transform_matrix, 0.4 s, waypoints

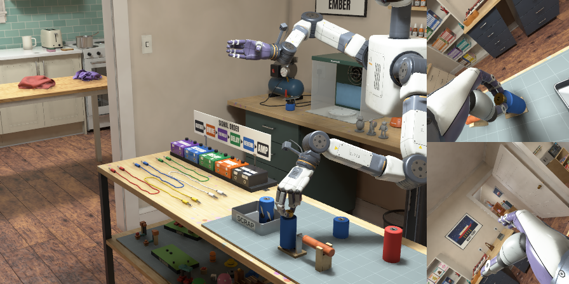R 599 -117 568, 49 87 7, 85 -50 14, 96, tips 15 -12 123, 21 106 124, 4 106 125, -13 107 122, -28 104 102. L 537 447 138, 0 0 -100, -79 -61 0, 21, tips 17 -29 124, 24 -65 125, 6 -65 125, -10 -40 61, -21 -40 56. Base. Camera 884 2024 827, -7 -96 -28, -100 8 -1
right matrix: -0.157 0.855 0.494 0.599 0.006 -0.500 0.866 -0.117 0.988 0.139 0.073 0.568; gripper: 0.096; thumb: 0.015 -0.012 0.123; index: 0.021 0.106 0.124; middle: 0.004 0.106 0.125; ring: -0.013 0.107 0.122; little: -0.028 0.104 0.102
left matrix: 0.613 -0.790 -0.005 0.537 -0.790 -0.613 0.004 0.447 -0.006 0.001 -1.000 0.138; gripper: 0.021; thumb: 0.017 -0.029 0.124; index: 0.024 -0.065 0.125; middle: 0.006 -0.065 0.125; ring: -0.010 -0.040 0.061; little: -0.021 -0.040 0.056
base: 0.000 0.000 0.000

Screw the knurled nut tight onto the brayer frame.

right matrix: -0.156 0.855 0.495 0.600 0.006 -0.501 0.866 -0.116 0.988 0.138 0.073 0.568
left matrix: -0.283 -0.959 -0.006 0.537 -0.959 0.283 0.000 0.448 0.002 0.006 -1.000 0.138; gripper: 0.005; thumb: 0.015 -0.041 0.121; index: 0.023 -0.059 0.124; middle: 0.006 -0.058 0.122; ring: -0.010 -0.041 0.057; little: -0.021 -0.041 0.053
